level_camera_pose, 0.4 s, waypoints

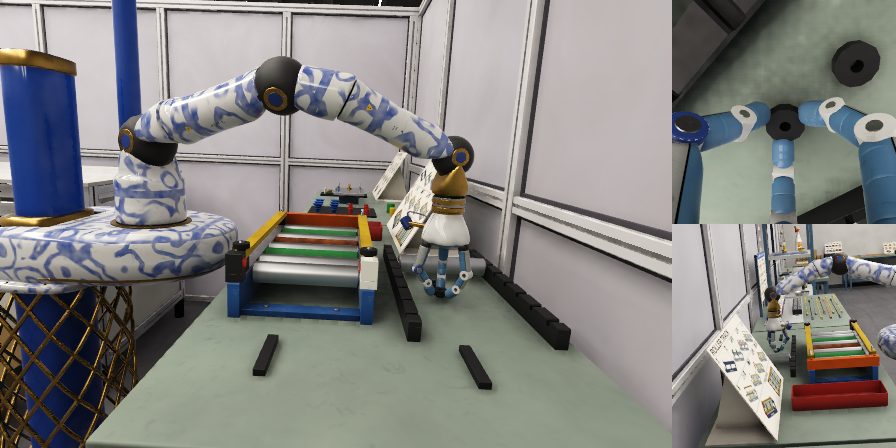R 213 262 739, 1 100 0, 97 -1 26, 24, tips 0 -20 145, 18 10 146, -17 9 146. Base. Camera 286, 1 19 98, 100 -4 0
R553565435501600500597499526024t500500500i500500500m500500500 B500500500

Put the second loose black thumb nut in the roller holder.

R553568435501600500597499526009t500502499i497499499m503499499
